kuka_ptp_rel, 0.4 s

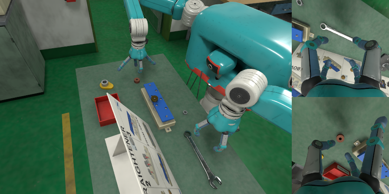R joints 76 79 -72 131 92 -82 -8, 355 -286 95, 0 -1 -100, 24 97 -1, 38, tips 0 -26 123, 92 0 112, 0 26 123, -96 0 109. L joints 88 64 -68 123 -78 91 -137, 376 197 167, 0 -1 -100, -82 57 0, 80, tips 0 47 123, 46 0 123, 0 -47 123, -47 0 123. Torso joints 381. Base. Camera 724 286 640, -40 -53 -75, -83 56 5

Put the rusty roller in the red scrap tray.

R: PTP_REL {A1 -0.62, A2 -0.94, A3 -0.57, A4 0.00, A5 -1.28, A6 0.46, A7 0.80}
R: GRIP(38.3)
L: PTP_REL {A1 -0.72, A2 1.89, A3 0.67, A4 0.70, A5 0.31, A6 0.19, A7 -1.21}
L: GRIP(80.2)
